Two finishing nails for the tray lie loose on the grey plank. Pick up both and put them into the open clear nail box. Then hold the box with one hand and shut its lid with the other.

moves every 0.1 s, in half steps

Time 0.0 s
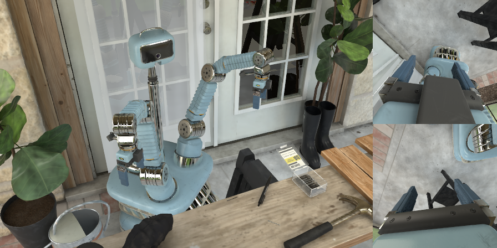C535 R443736509500600500544500590094e447712581 L579736630500600500455500411094e527717676

R499498502 L499498502
R499492502 L499492502
R499480502e500484500 L499480502e500484500
R497464501e500466500 L498464499e500466500
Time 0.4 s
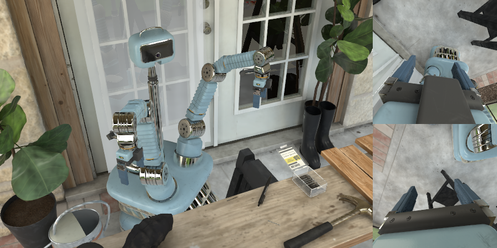C535 R443734509500600500544500590094e446711580 L579734630500600500455500411094e528716676

R497450501e500452500 L497450501e500452500
R499440502e498452495 L499440502e503454495
R499442502e498454495 L499442502e504454493
R500450500e501454498 L499450502e502456496
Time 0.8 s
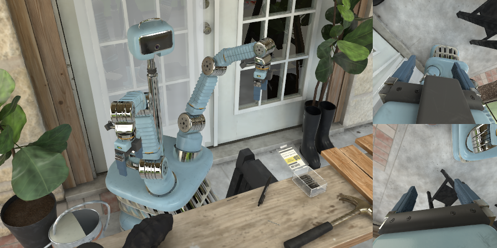C535 R443723509500600500544500590094e446702580 L579723630500600500455500411094e528707675

R498454499e500456500 L499454502e500456500
R499456502e500456500 L499454502e499456502
R499454502e499456502 L497454501e500456500
R499456502e501456503 L497456501e499454502
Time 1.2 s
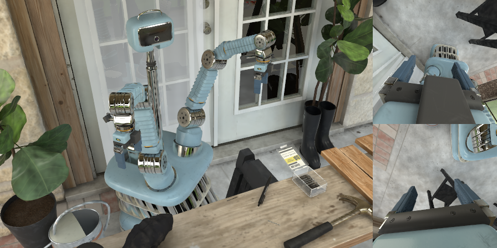C535 R443714509500600500544500590094e446693580 L579714630500600500455500411094e528698675

R497466501e502454505 L499466502e495454509
R497482501
R499494502 L499494502
hold
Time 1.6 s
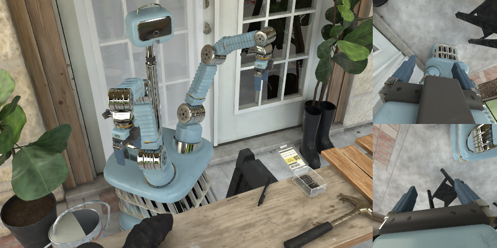C535 R443712509500600500544500590094e447687581 L579711630500600500455500411094e527692676

hold
hold
hold
R505496498502506496460
R514494491503512495460
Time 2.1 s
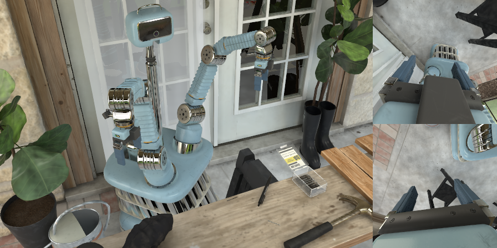C535 R444711509501600501545499589086e447687580 L579711630500600500455500411094e527692676

R527490483506522489460
R540488476507530483469
R554484467509542478500
R567482459511550474500
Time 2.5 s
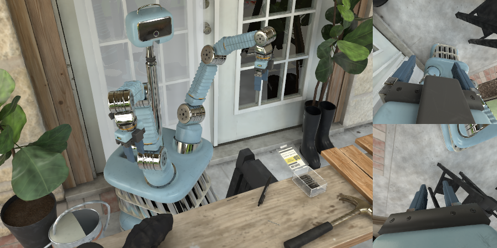C535 R451710504511599504562490578040e447687573 L579711630500600500455500411094e527692676

R582478448514560469500
R592476442516568465500
R596476438521574464500
R599476437528574465500
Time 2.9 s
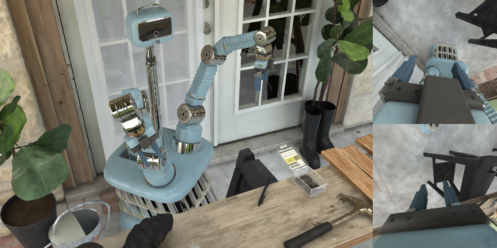C535 R468706493534594505584467542040e445690559 L579711630500600500455500411094e527692676

R597478436536572467500
R595480440541568470500
R593484443549564472500
R590486446556560475500
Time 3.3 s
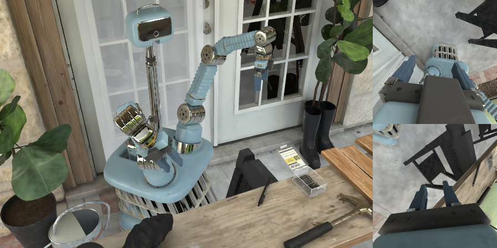C535 R487702481555583509584446489040e443696541 L579711630500600500455500411094e527692676

R586490448562554476500
R583494451567550477500
R582494453567548477500
R577494453566546478500
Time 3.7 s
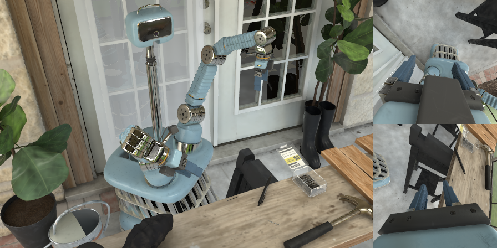C535 R503702471571567521563452439040e449709522 L579711630500600500455500411094e527692676

R574498455560542480500
R568504457554538483500
R558506463545532488500
R549510467537524490500
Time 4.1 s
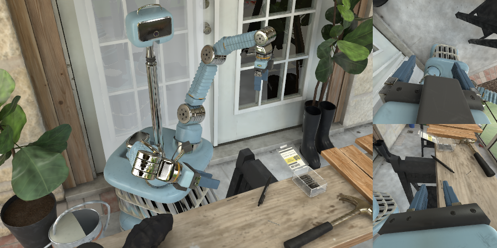C535 R517703462583550523539476411040e455717514 L579711630500600500455500411094e527692676

R535510478524516493500
R524504485516512495500
R510498494
hold
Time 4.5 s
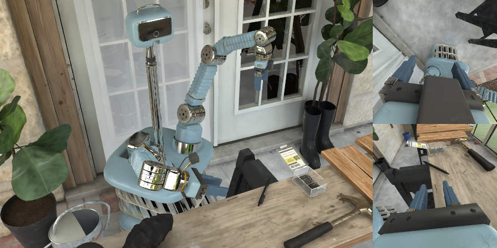C535 R522705458587544522530487406040e456719513 L579711630500600500455500411094e527692676

hold
hold
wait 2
R499494506
hold
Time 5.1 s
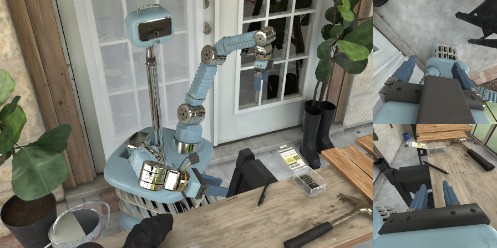C535 R522705458587544522530487406040e456719513 L579711630500600500455500411094e527692676

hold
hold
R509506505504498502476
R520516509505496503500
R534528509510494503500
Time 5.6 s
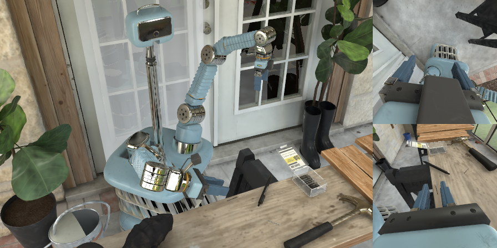C535 R524706459586545524531489406022e456719513 L579711630500600500455500411094e527692676

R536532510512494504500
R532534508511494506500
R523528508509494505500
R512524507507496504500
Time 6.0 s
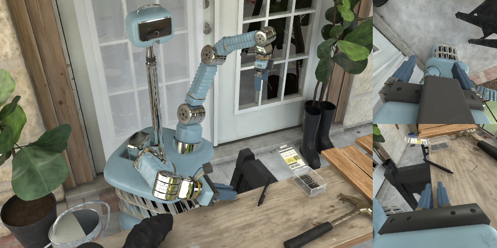C535 R530713460584545530536496407016e460722511 L579711630500600500455500411094e527692676

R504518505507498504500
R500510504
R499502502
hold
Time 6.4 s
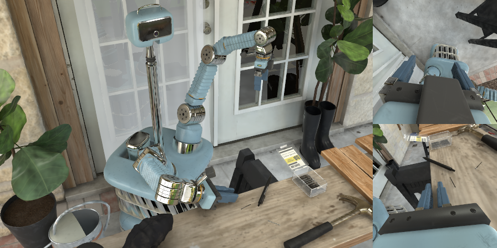C535 R531716460583545533536500407016e460723510 L579711630500600500455500411094e527692676

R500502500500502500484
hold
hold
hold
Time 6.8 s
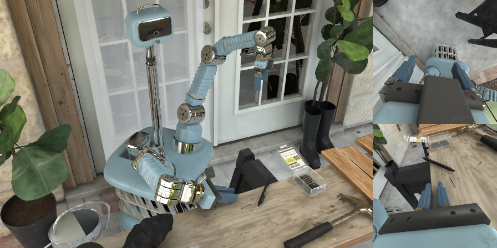C535 R531716460584545532536500407016e459722511 L579711630500600500455500411094e527692676

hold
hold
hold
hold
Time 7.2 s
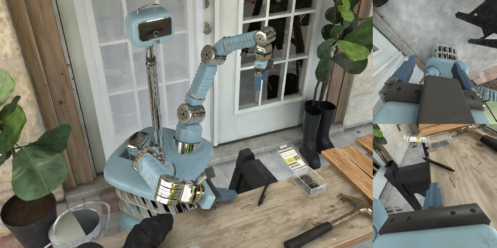C535 R531716460584545532536500407000e459722511 L579711630500600500455500411094e527692676

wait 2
R501490498499504502540
R505482496500508500540
R515476492499512497540
R524480485497512496500
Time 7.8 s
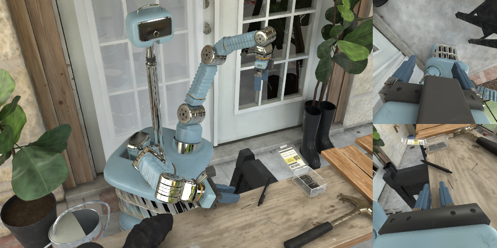C535 R533714459585544528531500405032e459721511 L579711630500600500455500411094e527692676

R531488480496512495500
R532498478497510496500
R521504486499506497500
R513510493503504499500
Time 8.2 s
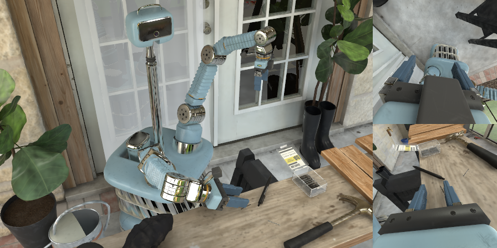C535 R538713455588543522525498403043e464724510 L579711630500600500455500411094e527692676

R504512500504502502500
R504512502
hold
hold
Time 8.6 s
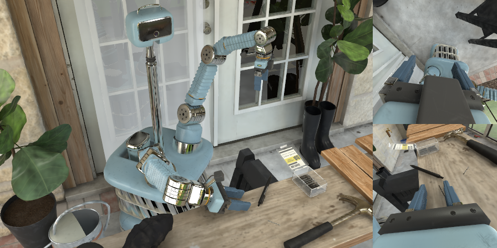C535 R539716455588543522524500403043e463723510 L579711630500600500455500411094e527692676

hold
R499500502500500500460
R499500502499500502460
R499500502499500502460
R501500503499500502472
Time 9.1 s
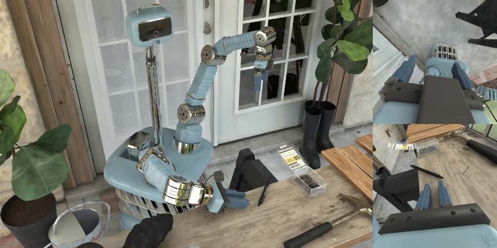C535 R539716455588543522524500403013e463723510 L579711630500600500455500411094e527692676

hold
hold
hold
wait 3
R507488504501506503500
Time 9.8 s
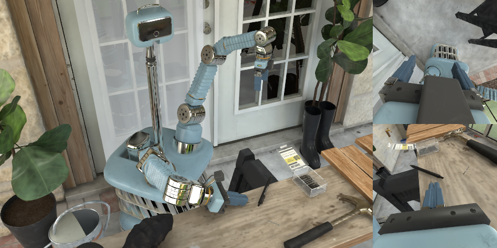C535 R539716455588543522524500403001e463723510 L579711630500600500455500411094e527692676

R516474508500512504500
R535448516499524506500
R549434524499532506500
R572436531500538509500e508446549
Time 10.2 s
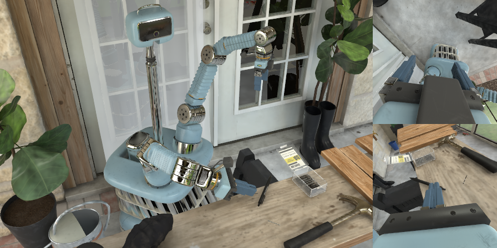C535 R547707458588547507507501400001e463716516 L579711630500600500455500411094e527692676

R588454535500538509500e519454549
R601472540498534508500e530464545
R607486546499532506500e541472542
R609492546499532506500
